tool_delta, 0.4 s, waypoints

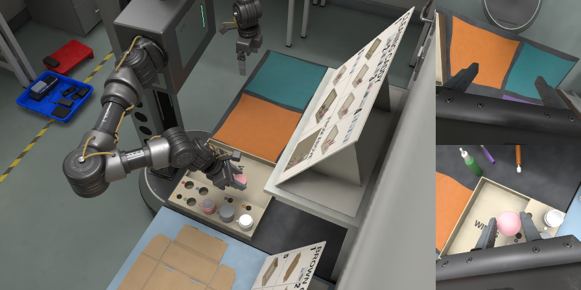R -21 1126 711, 55 83 11, 18 0 -98, 44. L 27 1039 1145, 0 100 0, 39 0 92, 110. Base. Camera 1253, -6 80 60, 100 8 0

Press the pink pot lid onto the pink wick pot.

R430517459502499498490 L500500500500500500500
